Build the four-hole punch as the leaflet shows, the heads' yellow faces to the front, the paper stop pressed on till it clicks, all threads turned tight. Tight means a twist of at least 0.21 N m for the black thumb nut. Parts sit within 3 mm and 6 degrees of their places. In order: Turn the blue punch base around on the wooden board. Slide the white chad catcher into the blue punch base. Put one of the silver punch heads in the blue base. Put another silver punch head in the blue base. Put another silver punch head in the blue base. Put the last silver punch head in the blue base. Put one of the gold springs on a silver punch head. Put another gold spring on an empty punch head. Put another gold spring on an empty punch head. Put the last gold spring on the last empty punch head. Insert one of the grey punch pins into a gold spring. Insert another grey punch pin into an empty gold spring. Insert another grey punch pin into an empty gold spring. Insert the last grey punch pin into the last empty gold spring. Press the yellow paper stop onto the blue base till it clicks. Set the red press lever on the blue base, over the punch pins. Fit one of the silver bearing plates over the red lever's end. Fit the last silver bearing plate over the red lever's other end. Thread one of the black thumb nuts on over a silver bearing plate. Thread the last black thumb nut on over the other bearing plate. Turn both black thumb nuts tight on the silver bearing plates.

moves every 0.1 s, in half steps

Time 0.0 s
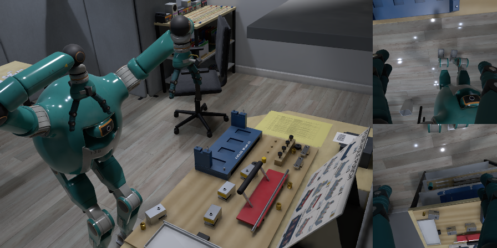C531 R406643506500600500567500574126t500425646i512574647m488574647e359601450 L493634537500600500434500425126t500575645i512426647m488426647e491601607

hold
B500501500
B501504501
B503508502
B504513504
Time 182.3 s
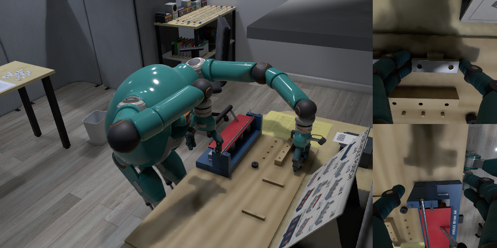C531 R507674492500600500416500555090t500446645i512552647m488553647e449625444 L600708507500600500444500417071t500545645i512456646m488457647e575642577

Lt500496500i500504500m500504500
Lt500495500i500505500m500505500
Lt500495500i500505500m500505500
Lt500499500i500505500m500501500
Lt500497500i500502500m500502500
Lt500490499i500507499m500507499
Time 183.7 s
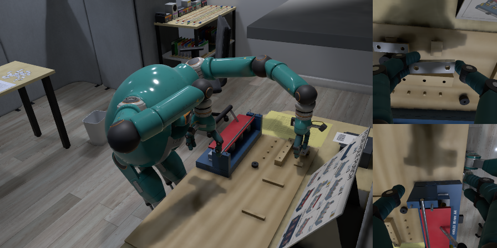C531 R507674491500600500416500555090t500446645i512552647m488553647e449625444 L599692509500600500449500414055t500536645i512471646m488457647e576634580

L473416548500466500500t500495500m500512499
L464430563500454502500t500495499
L459446575500444502500t500493499i500499500m500517498
L456462583500438502500t500489498i500503499m500520497
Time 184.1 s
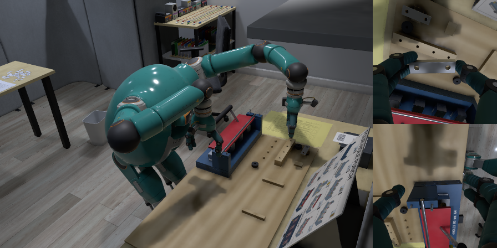C531 R507674492500600500416500555090t500446645i512553647m488553647e449625444 L592676521500600499478499402058t500537645i512467646m488457647e579623595

L452476590502434502500t500487498i500504499m500520497
L451490592502432502500
L451498592500432502500t500488498i500502500m500515498e499478592
L449500592500432502500i500500501e493478591
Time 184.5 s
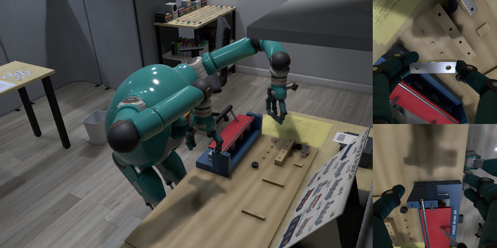C531 R507674491500600500416500555090t500446645i512552647m488553647e449625444 L582673540501600499527499404056t500537645i512469646m488458647e580618616

L449502592502432502500t500489498m500514498
L450502590502432502500t500490498i500499500
L454504586500434502500m500513499
L463514567500448502500t500491499
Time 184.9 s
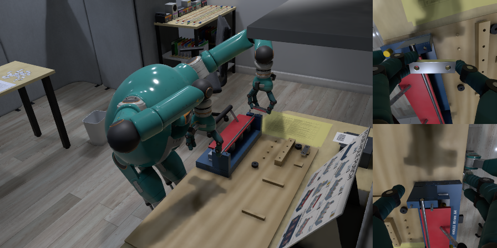C531 R507674492500600500416500555090t500446645i512552647m488553647e449625444 L571673560501600499569499428057t500537645i512468646m488458647e577615634

L475524546500464502500m500514499
L487518521502482502500i500501500m500518498
Lt500490498m500519497
Lm500518498
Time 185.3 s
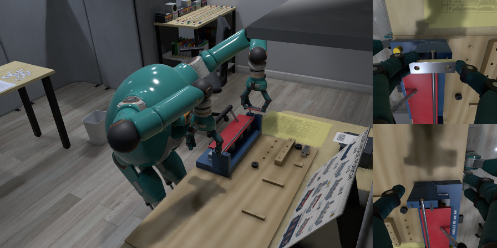C531 R507674492500600500416500555090t500446645i512552647m488553647e449625444 L568676566500600500581500441057t500537645i512468646m488458647e576617640

Lm500514498
Li500499500
L500504502
L500508502
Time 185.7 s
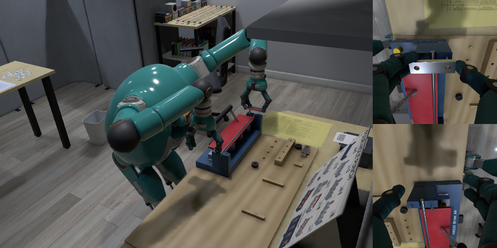C531 R507674492500600500416500555090t500446645i512553647m488553647e449625444 L568677566500600500580500440057t500537645i512468646m488458647e576617640

L500508500
L500506500m500517498
L500506500
L500508500
